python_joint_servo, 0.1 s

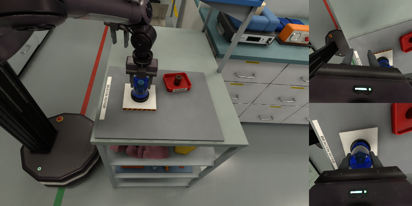R joints 109 7 -123 81 -63 23 -106, 528 -30 942, 0 0 -100, 100 -1 0, 57. L joints 128 33 -126 117 -64 22 -121, 428 143 1013, 0 0 -100, 94 -34 0, 44. Torso joints 748. Base. Camera 530 -503 1436, 9 61 -79, 99 0 11
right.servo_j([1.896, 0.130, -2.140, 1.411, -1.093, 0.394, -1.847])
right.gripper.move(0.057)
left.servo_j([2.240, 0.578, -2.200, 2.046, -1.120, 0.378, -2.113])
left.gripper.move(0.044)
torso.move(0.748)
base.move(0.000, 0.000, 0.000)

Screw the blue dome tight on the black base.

right.servo_j([1.835, 0.156, -2.051, 1.386, -1.182, 0.331, -1.425])
right.gripper.move(0.049)
